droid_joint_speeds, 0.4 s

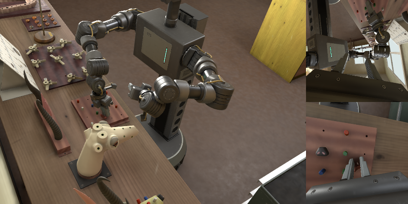R joints 98 -4 -103 73 -71 24 162, 506 60 47, -19 18 -97, -13 97 21, 18. L joints 117 49 -101 84 -65 81 17, 484 237 338, -40 -82 -40, 77 -54 33, 51. Torso joints 648. Base. Camera 1165 901 1162, -56 -46 -68, -72 68 13

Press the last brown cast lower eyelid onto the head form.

[0.00, 0.00, 0.00, 0.00, 0.00, 0.00, 0.00, 1.00, 0.00, 0.00, 0.00, 0.00, 0.00, 0.00, 0.00, 0.53, 0.000, 0.000, 0.000, 0.000]
